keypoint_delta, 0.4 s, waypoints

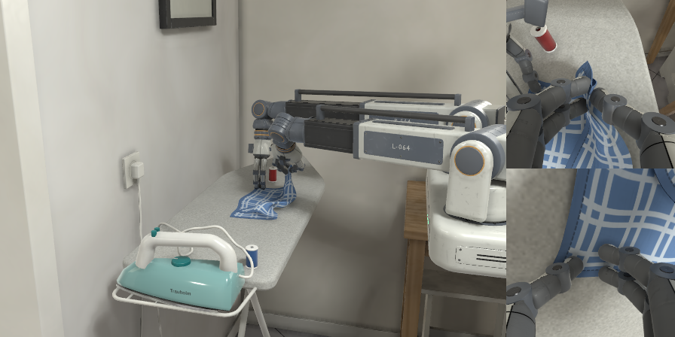R 24 551 1731, -5 96 -27, -15 -27 -95, 14, tips 0 -16 145, 12 15 147, -12 15 146. L 114 478 1662, 13 68 72, 91 19 -35, 0, tips 0 8 144, 12 -7 146, -12 -8 146. Camera 1451, 0 28 96, 100 0 0

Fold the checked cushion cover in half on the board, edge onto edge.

R500497500500500505498498497t500497501i500500499m500500500 L500500500t500489495i500509496m500510496
